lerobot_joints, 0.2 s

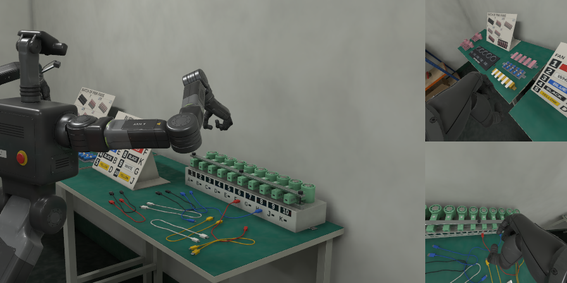R joints 106 77 -80 105 -108 92 -100, 470 -433 323, 15 25 -96, 65 -76 -10, 14, tips 17 27 106, 17 67 108, 6 44 75, -10 40 66, -22 39 60. L joints 128 76 -106 105 -104 85 -97, 473 426 321, 15 -26 -95, -65 -75 11, 14, tips 17 -27 107, 17 -67 108, 7 -44 74, -10 -40 66, -21 -39 59. Torso joints 294. Base. Camera -1198 -1433 776, 83 50 -25, 52 -85 1
{"right_j1.pos": 106.4, "right_j2.pos": 76.5, "right_j3.pos": -79.9, "right_j4.pos": 105.0, "right_j5.pos": -108.4, "right_j6.pos": 91.5, "right_j7.pos": -99.8, "right_grip.pos": 14, "right_thumb_x.pos": 17.4, "right_thumb_y.pos": 26.7, "right_thumb_z.pos": 106.2, "right_index_x.pos": 17.4, "right_index_y.pos": 67.4, "right_index_z.pos": 107.8, "right_middle_x.pos": 6.3, "right_middle_y.pos": 43.8, "right_middle_z.pos": 74.5, "right_ring_x.pos": -10.2, "right_ring_y.pos": 40.2, "right_ring_z.pos": 65.7, "right_little_x.pos": -21.6, "right_little_y.pos": 38.9, "right_little_z.pos": 59.7, "left_j1.pos": 128.2, "left_j2.pos": 75.8, "left_j3.pos": -106.1, "left_j4.pos": 105.1, "left_j5.pos": -104.5, "left_j6.pos": 85.3, "left_j7.pos": -97.4, "left_grip.pos": 14, "left_thumb_x.pos": 17.4, "left_thumb_y.pos": -26.9, "left_thumb_z.pos": 106.6, "left_index_x.pos": 17.5, "left_index_y.pos": -67.2, "left_index_z.pos": 107.5, "left_middle_x.pos": 6.6, "left_middle_y.pos": -44.0, "left_middle_z.pos": 73.7, "left_ring_x.pos": -10.1, "left_ring_y.pos": -40.4, "left_ring_z.pos": 66.2, "left_little_x.pos": -21.1, "left_little_y.pos": -39.3, "left_little_z.pos": 59.4, "t1.pos": 294.0, "forward.pos": 0.0, "left.pos": 0.0, "turn_left.pos": 0.0}

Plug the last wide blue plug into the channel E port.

{"right_j1.pos": 104.2, "right_j2.pos": 76.1, "right_j3.pos": -80.8, "right_j4.pos": 106.7, "right_j5.pos": -109.7, "right_j6.pos": 88.7, "right_j7.pos": -98.2, "right_grip.pos": 15, "right_thumb_x.pos": 17.3, "right_thumb_y.pos": 25.9, "right_thumb_z.pos": 106.8, "right_index_x.pos": 17.1, "right_index_y.pos": 67.9, "right_index_z.pos": 108.2, "right_middle_x.pos": 6.3, "right_middle_y.pos": 43.1, "right_middle_z.pos": 74.5, "right_ring_x.pos": -10.4, "right_ring_y.pos": 40.7, "right_ring_z.pos": 65.5, "right_little_x.pos": -21.2, "right_little_y.pos": 39.1, "right_little_z.pos": 59.8, "left_j1.pos": 128.1, "left_j2.pos": 75.8, "left_j3.pos": -106.1, "left_j4.pos": 105.1, "left_j5.pos": -104.5, "left_j6.pos": 85.3, "left_j7.pos": -97.4, "left_grip.pos": 15, "left_thumb_x.pos": 17.6, "left_thumb_y.pos": -26.1, "left_thumb_z.pos": 106.7, "left_index_x.pos": 17.5, "left_index_y.pos": -67.1, "left_index_z.pos": 107.6, "left_middle_x.pos": 6.6, "left_middle_y.pos": -44.0, "left_middle_z.pos": 73.8, "left_ring_x.pos": -10.2, "left_ring_y.pos": -40.8, "left_ring_z.pos": 66.0, "left_little_x.pos": -20.7, "left_little_y.pos": -39.4, "left_little_z.pos": 59.6, "t1.pos": 294.0, "forward.pos": 0.0, "left.pos": 0.2, "turn_left.pos": 0.0}
